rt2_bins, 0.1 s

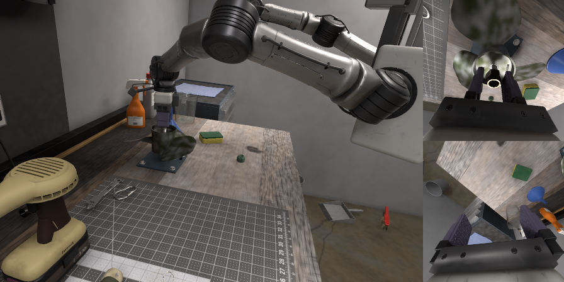R 613 22 379, 0 0 -100, 0 100 0, 94. L 571 465 155, 0 0 -100, 75 -66 0, 36. Camera -118 933 438, 64 -66 -38, -69 -72 9

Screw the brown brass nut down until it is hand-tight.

0 128 128 128 128 128 128 0 128 128 128 128 128 170 157
